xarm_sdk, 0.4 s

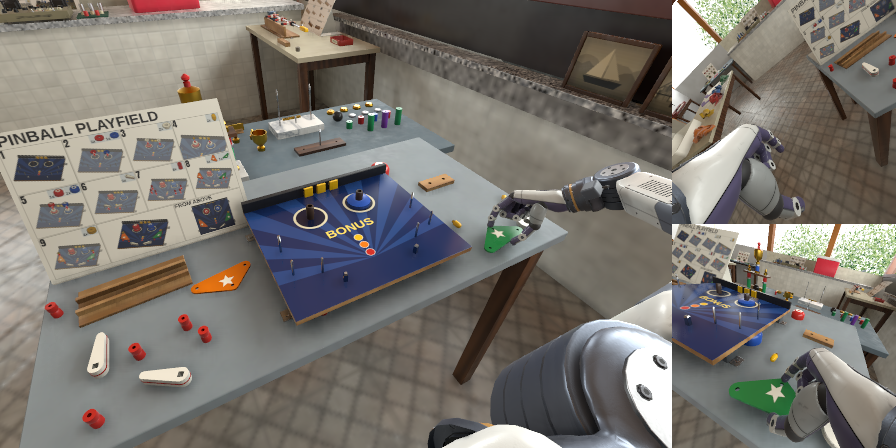R 312 -714 830, 16 43 -89, 99 -7 14, 31, tips 15 15 124, 16 77 126, 6 45 63, -10 43 55, -22 42 50. L 383 439 1006, 0 0 -100, -99 10 0, 46, tips 15 -5 124, 15 -89 125, 6 -44 75, -10 -40 66, -21 -39 60. Base. Head -39 40. Camera 116 -54 1334, 59 -48 -65, -64 -77 0
right.set_servo_cartesian([311.6, -714.1, 829.6, 171.2, -25.8, 89.7])
right.set_gripper_position(272)
right.move_thumb(14.6, 15.0, 124.1)
right.move_index(15.7, 76.9, 125.5)
right.move_middle(6.0, 44.7, 63.1)
right.move_ring(-10.0, 43.2, 55.4)
right.move_little(-21.6, 42.3, 50.5)
left.set_servo_cartesian([383.4, 439.2, 1006.0, 180.0, 0.0, -95.9])
left.set_gripper_position(407)
left.move_thumb(14.6, -5.3, 124.4)
left.move_index(14.9, -88.9, 125.0)
left.move_middle(6.2, -43.7, 74.5)
left.move_ring(-9.8, -40.2, 66.3)
left.move_little(-21.0, -39.4, 59.9)
base.move(0.0, 0.0, 0.0)
head.move(-39.5, 40.3)

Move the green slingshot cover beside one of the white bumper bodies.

right.set_servo_cartesian([311.1, -714.5, 817.4, 171.0, -25.8, 89.8])
right.set_gripper_position(138)
right.move_thumb(15.3, 34.3, 121.0)
right.move_index(17.7, 55.8, 120.5)
right.move_middle(6.0, 44.7, 63.0)
right.move_ring(-10.2, 42.5, 55.8)
right.move_little(-21.2, 42.4, 50.5)
left.set_servo_cartesian([383.0, 439.1, 1006.3, 180.0, 0.0, -95.9])
left.set_gripper_position(402)
left.move_thumb(14.1, -5.2, 124.4)
left.move_index(15.0, -89.0, 125.0)
left.move_middle(6.2, -43.8, 74.0)
left.move_ring(-9.9, -40.6, 66.1)
left.move_little(-20.8, -39.4, 60.0)
base.move(-0.1, -0.2, 0.0)
